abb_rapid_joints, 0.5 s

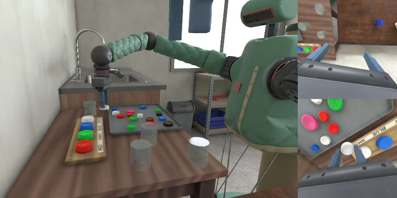R joints 111 29 -109 100 -73 78 -105, 767 -35 80, -1 0 -100, 15 99 0, 41. L joints 135 78 -102 112 112 -116 38, 559 522 334, 0 0 -100, 0 100 0, 110. Torso joints 469. Camera 622 776 301, -7 -97 -24, -100 6 1
T_ROB_R: MoveAbsJ [110.9,29.2,-109.1,100.4,-73.2,78.3,-105.1], vmax, fine, tool0;
T_ROB_R: g_MoveTo 40.6;
T_ROB_L: MoveAbsJ [134.9,78.2,-101.7,112.1,111.6,-115.9,38.0], vmax, fine, tool0;
T_ROB_L: g_MoveTo 110.0;
Set_torso [468.6];

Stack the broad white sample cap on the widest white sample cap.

T_ROB_R: MoveAbsJ [108.6,21.4,-109.4,89.0,-72.4,77.8,-105.9], vmax, fine, tool0;
T_ROB_R: g_MoveTo 35.6;
T_ROB_L: MoveAbsJ [135.0,78.1,-101.6,112.2,111.7,-116.0,38.2], vmax, fine, tool0;
